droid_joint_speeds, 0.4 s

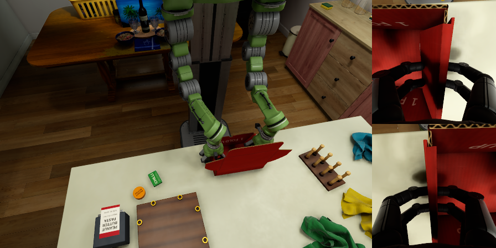R joints -12 -4 52 55 135 130 54, 514 -94 23, 0 3 -100, -3 100 3, 5, tips 18 -12 128, 18 9 127, -18 9 127, -18 -12 127. L joints -6 -9 57 57 53 -131 -33, 506 132 30, 0 -10 -100, -4 99 -10, 35, tips 18 27 130, 18 -24 129, -18 -25 129, -18 25 129. Torso joints 703. Base. Camera 968 -259 929, -61 5 -79, 12 99 -3

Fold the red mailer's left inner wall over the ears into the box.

[0.00, 0.00, 0.00, 0.00, 0.00, 0.00, 0.00, 1.00, 0.000, 0.000, 0.000, 0.000, 0.000, 0.000, 0.000, 0.000, 0.000, 0.000, 0.000, 0.000, -0.02, 0.02, -0.06, 0.01, -0.14, 0.03, -0.03, 0.83, 0.000, -0.005, 0.001, 0.000, 0.008, 0.000, 0.000, 0.006, 0.001, 0.000, -0.007, 0.001, 0.000, 0.000, 0.000, 0.000]
